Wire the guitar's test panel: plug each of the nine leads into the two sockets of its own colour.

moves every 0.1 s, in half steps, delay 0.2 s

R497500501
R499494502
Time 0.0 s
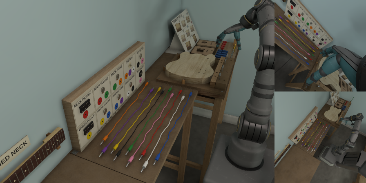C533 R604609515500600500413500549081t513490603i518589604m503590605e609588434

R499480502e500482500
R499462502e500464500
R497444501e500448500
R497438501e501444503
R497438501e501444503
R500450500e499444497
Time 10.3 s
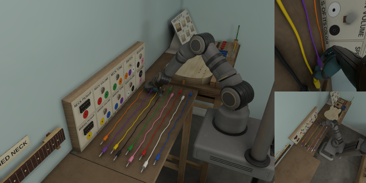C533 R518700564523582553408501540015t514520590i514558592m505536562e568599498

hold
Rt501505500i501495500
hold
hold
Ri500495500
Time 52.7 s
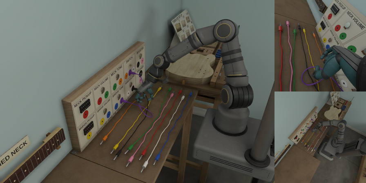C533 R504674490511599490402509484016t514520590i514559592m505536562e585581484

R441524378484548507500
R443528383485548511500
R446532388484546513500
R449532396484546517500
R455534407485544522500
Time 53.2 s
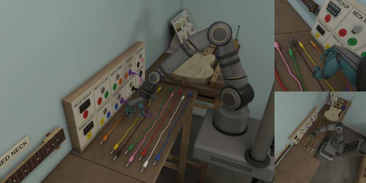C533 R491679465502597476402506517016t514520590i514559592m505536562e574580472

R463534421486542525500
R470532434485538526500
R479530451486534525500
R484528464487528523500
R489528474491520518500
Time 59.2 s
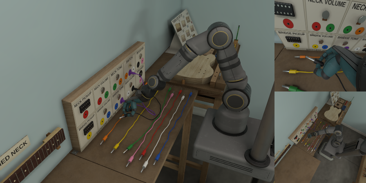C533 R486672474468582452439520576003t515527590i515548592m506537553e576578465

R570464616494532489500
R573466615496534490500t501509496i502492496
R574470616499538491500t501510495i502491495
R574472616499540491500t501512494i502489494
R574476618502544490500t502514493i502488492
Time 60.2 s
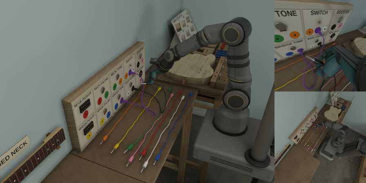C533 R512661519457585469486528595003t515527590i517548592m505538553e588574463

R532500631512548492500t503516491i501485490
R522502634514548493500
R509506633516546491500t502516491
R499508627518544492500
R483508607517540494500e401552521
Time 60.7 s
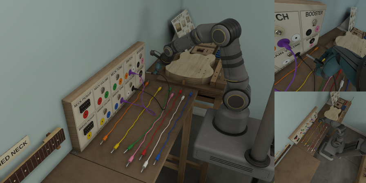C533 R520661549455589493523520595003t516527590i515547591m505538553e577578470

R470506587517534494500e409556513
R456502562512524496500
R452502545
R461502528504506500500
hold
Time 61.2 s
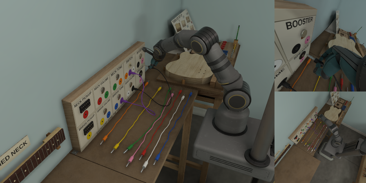C533 R515662566459591511544509589003t516527590i515547591m505538553e561588474

Rt501514493i503487492
Rt500510496i502491495
Rt499507497i501493496
hold
Ri501493496
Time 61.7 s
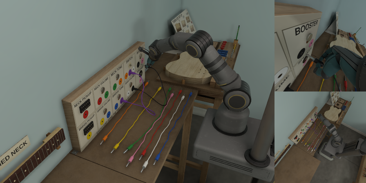C533 R512662568459590512545509589003t515527590i516547592m505538553e559590475

hold
hold
hold
R494500504
R488500508
R486500509
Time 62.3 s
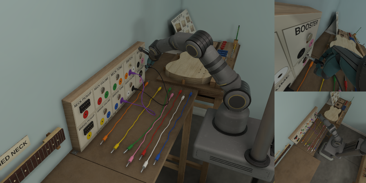C533 R512662568459590512545509589004t514527590i515548592m505538553e559591475

R486498509
R486498507
R486498507
R487500506
R489498506
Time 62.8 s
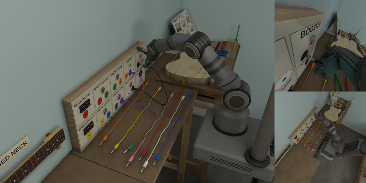C533 R509662570459590512545509589004t514527590i515548592m505538553e557593477

R492498503
hold
hold
hold
R499500502t501509496i502492495
R495498502t501511495i502489494
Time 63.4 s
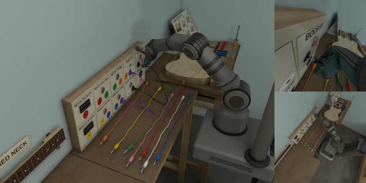C533 R507662571459590512545509589004t514527590i515548592m505538553e556594477

R492498503i502489493
R488498504501500503500t501512494i501488493
R488502504t502515492i501485490
R488502504502500505500t502517491i502483489
R487502506502502505500t502519489i503481487
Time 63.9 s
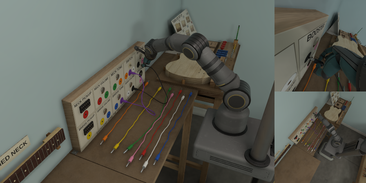C533 R506662571458590512545509589003t515527590i517548592m505538553e556594478

R484502507502502505500t503522487i505480485
R482502508502500505500t504524484i506478481
R484502509
R484502509501500503500t504524484
R482502508
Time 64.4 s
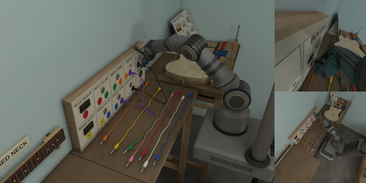C533 R504662572455588514545509589003t514528590i515548592m505538553e555596478

R479502509
R478504511
R479502509
R479502509
R479502509
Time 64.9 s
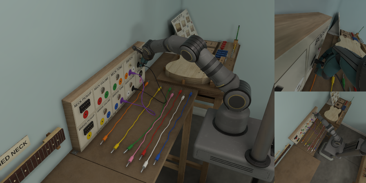C533 R502662573455588514546509589003t513528590i515548592m505538553e554597479

R481504510
hold
hold
hold
R492504503t504520488i504481486
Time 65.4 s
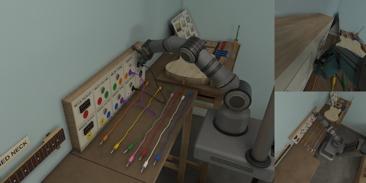C533 R501662573455588514546509588003t512528590i515548592m505538553e553598480

R500504500t502508497i502492496
R501504498t500499500i500500501
R501502498i500501500
R503496499t500498500i499502500
R505488498t499498500i499502500
R512474498t500494501i499506499m500500501
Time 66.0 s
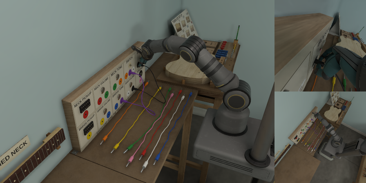C533 R501662573455588514545509589005t513526590i515549593m505538553e554597479

R519464497t500492500i498511498m500499504
R524458494501498498500t501495500i499508499m500498506
R525458493502494494500m500499506
R525464493503488488500m500499506
R523468492504484480500t501501500m500500504
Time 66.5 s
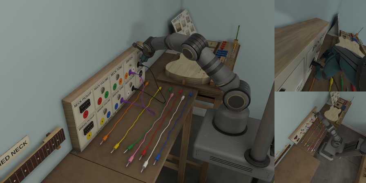C533 R503657573455588514545509589016t513519590i514559591m505537556e556594478

R521474491506478474500
R519478490507472471500
R522484489508466469500
R524486488507464471500
R529490488509462473500
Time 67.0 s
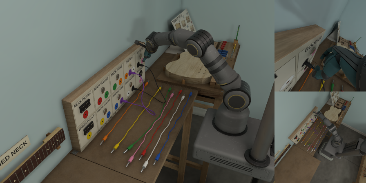C533 R508651571465593513535500594016t514520590i514559591m505536562e560590476

R534490485509462473500
R537492482510462476500
R538494481511462478500
R535496482511466483500
R529494486510472485500
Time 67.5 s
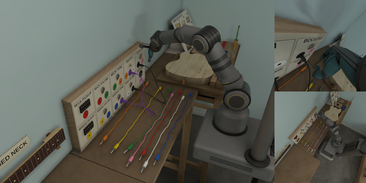C533 R515649567482598512505489599016t514520590i514559591m505536562e567584472

R523494490507480488500
R518494492506488491500
hold
hold
hold
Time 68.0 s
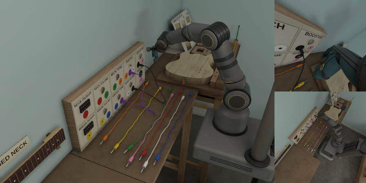C533 R521648565489598515488483598016t514520590i514559591m505536562e572580470

R500500500
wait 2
B496502500
B486506500
B475510500
B471511499
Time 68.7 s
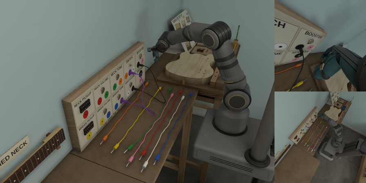C533 R521648564489598516487483598016t514520590i514559591m505536562e573580469

B479508499
hold
hold
hold
R502498501
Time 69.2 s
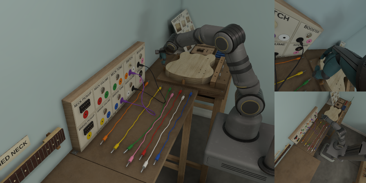C533 R530647556489598516487483598016t514520590i514559591m505536562e580580461

hold
hold
hold
R500490500501498498500t499494500i499505500
R502482501501494496500
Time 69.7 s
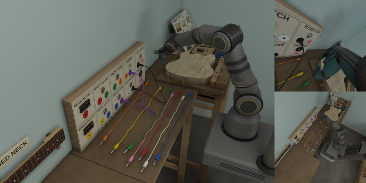C533 R529647556489598516487483598016t514520590i514559591m505536562e580580461

R504482501500486494500
R510490502502480490500t500498500
R519506501503472486500
R528520500506466481500
R538536498506462479500
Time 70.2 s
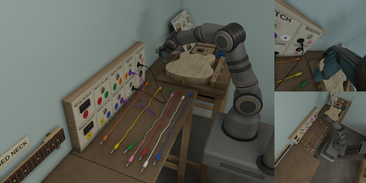C533 R530645556492598516479483596024t513514590i513564591m505536562e583579462

R544546498506460479500
R549552496507458477500
R552550493507458477500
R554548489510460476500
R553546485510460476500
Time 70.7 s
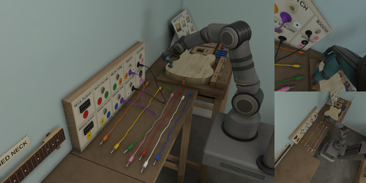C533 R539653556502598520452484586024t513514590i513564591m505536562e588578464

R551546480511460477500
R553550474512462475500
R554558468514462475500
R554568461517464474500
R552582456519464473500
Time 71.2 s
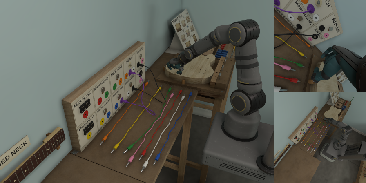C533 R550663552512595529428488568024t513514590i513564591m505536562e596577466

R549592453519466473500
R540592458519470473500
R530584467519474475500
R519572480515480478500
R509560488513486484500
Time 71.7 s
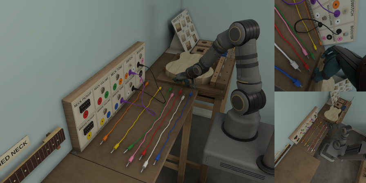C533 R561681544520586547411496546024t513514590i513564591m505536562e596578470

R504540495
hold
R500508500501498498500
hold
hold
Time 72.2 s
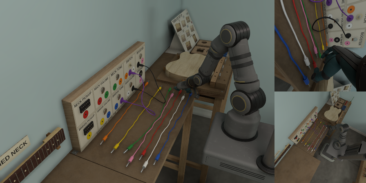C533 R562689542523582553408500540024t513514590i513564591m505536562e591581474

hold
hold
hold
R497500501
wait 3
R499514502500502500500t500502500i500497500
R501530503t501505500i501495500
R501546503499504502500
